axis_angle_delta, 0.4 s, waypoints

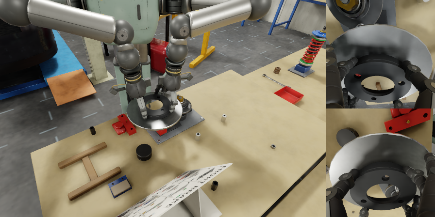R 433 43 178, -4 12 -99, -98 -21 1, 78, tips 0 -48 145, 23 81 144, 0 48 147, -23 78 145. L 409 154 177, 2 -12 -99, 98 22 -1, 78, tips 0 47 145, 23 -86 142, 0 -48 147, -23 -81 144. Base. Camera 1027 52 707, -73 10 -67, 13 99 1

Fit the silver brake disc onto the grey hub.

right position: -0.5 1.9 0.9; rotation: 0.95 0.06 0.30 2.4; gripper: 6.3; thumb: 0.0 2.4 -0.3; index: 0.0 0.0 0.0; middle: 0.0 -3.4 -0.6; ring: 0.0 0.1 0.0
left position: 0.4 -1.7 0.9; rotation: -0.85 -0.47 -0.25 2.5; gripper: 6.3; thumb: 0.0 -2.3 -0.3; index: 0.0 -0.3 -0.2; middle: 0.0 3.5 -0.6; ring: 0.0 0.0 0.0
base: 1.0 -2.7 12.6
